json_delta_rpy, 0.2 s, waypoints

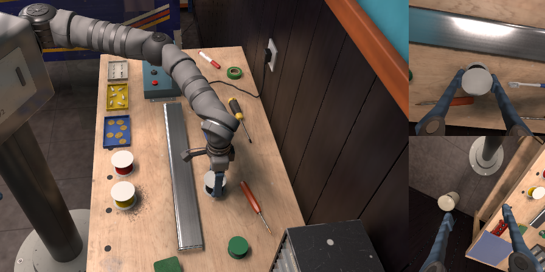R 283 -326 1161, 0 0 -100, 34 94 0, 124. L 673 128 914, 0 0 -100, -50 86 0, 63. Camera 877 -506 1857, -24 62 -74, 92 39 3

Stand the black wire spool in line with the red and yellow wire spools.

{"right": {"position": {"x": -0.3, "y": 0.1, "z": 0.1}}, "left": {"position": {"x": -0.1, "y": 0.1, "z": 29.1}, "rotation": {"roll": 0.0, "pitch": -0.1, "yaw": -0.1}, "grip": 0.43}}
